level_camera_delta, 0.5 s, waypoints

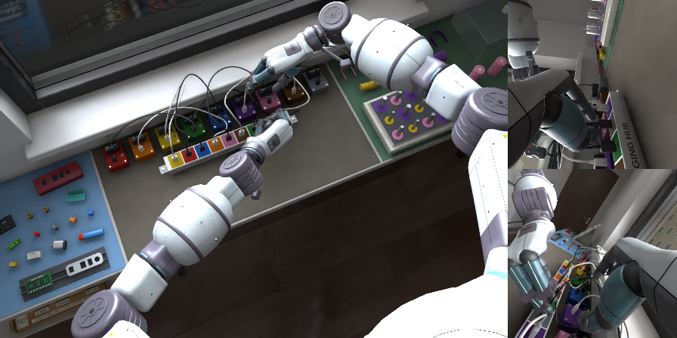R 23 1155 691, -43 88 -19, -82 -47 -34, 45, tips 21 15 153, 21 104 155, 8 55 90. L 33 1228 630, -20 60 77, -88 23 -41, 6, tips 22 -39 153, 23 -78 155, 9 -54 92. Base. Camera 1299, 0 93 37, 100 0 0

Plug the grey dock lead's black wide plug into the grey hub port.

R502493501507500483505t500495500i500502500m500500502 L514459441497500502505t500503500i500500500m500500500 B500500500
